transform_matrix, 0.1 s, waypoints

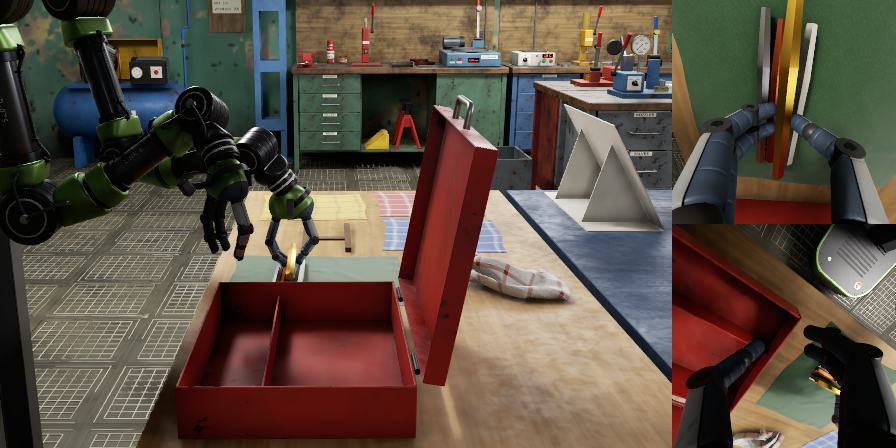R 464 -257 145, 0 -1 -100, -64 77 0, 43, tips 0 -30 145, 12 30 147, -12 30 147. L 552 -1 42, 0 0 -100, 100 3 0, 13, tips 0 14 144, 12 -16 146, -12 -15 146. Base. Camera 671 -1552 545, -2 96 -27, 100 2 0
right matrix: -0.767 -0.641 0.000 0.464 -0.641 0.767 -0.006 -0.257 0.004 -0.005 -1.000 0.145; gripper: 0.043; thumb: 0.000 -0.030 0.145; index: 0.012 0.030 0.147; middle: -0.012 0.030 0.147
left matrix: -0.029 1.000 -0.002 0.552 1.000 0.029 0.003 -0.001 0.003 -0.002 -1.000 0.042; gripper: 0.013; thumb: 0.000 0.014 0.144; index: 0.012 -0.016 0.146; middle: -0.012 -0.015 0.146
base: 0.000 0.000 0.000

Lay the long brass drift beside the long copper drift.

right matrix: -0.769 -0.639 0.000 0.464 -0.639 0.769 -0.001 -0.257 0.001 -0.001 -1.000 0.144; thumb: 0.000 -0.031 0.145; index: 0.012 0.029 0.146; middle: -0.012 0.029 0.146
left matrix: -0.004 1.000 -0.001 0.551 1.000 0.004 -0.002 -0.007 -0.002 -0.002 -1.000 0.037; gripper: 0.000; thumb: 0.000 -0.001 0.138; index: 0.012 -0.003 0.141; middle: -0.012 -0.002 0.141
